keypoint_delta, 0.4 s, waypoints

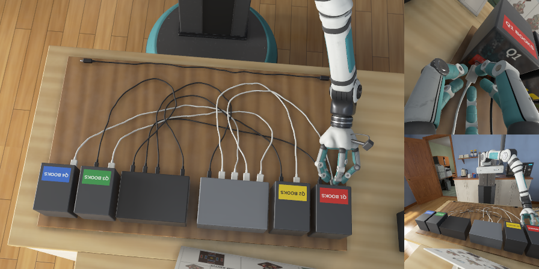R 382 1362 321, -7 49 -87, -94 27 23, 31, tips 0 -24 146, 22 -7 146, 13 19 146, -14 19 146, -22 -7 146. Base. Camera 1412, 0 95 31, 100 0 0

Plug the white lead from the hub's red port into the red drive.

R500502496495502501505498499t500500500i500500500m499499500r501499500l502500500 B500500500
